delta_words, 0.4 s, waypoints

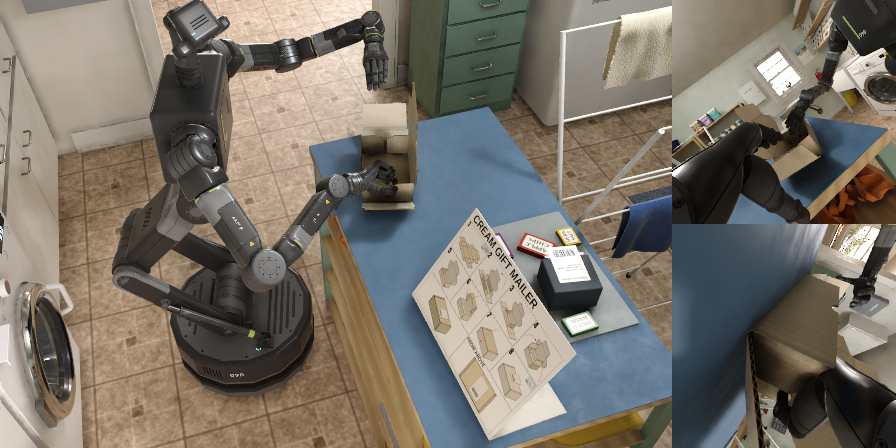R 128 1352 1403, 95 31 -9, 8 5 100, 0, tips 18 37 107, 19 51 107, 7 45 62, -10 43 56, -22 42 51. L 59 1280 1786, 1 82 -57, 0 57 82, 96, tips 16 12 123, 21 -104 125, 4 -106 125, -12 -107 122, -28 -101 104. Base. Camera 1412, -3 73 68, 100 4 0

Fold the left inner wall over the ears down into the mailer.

R right 1 down 5 near 1 tipright 1t503520486i504483487m500499501r500500500l501499501 L right 6 down 31 near 1 cw 1 close 23t499484501i500512500m500514500r500514500l500510505 B500500500
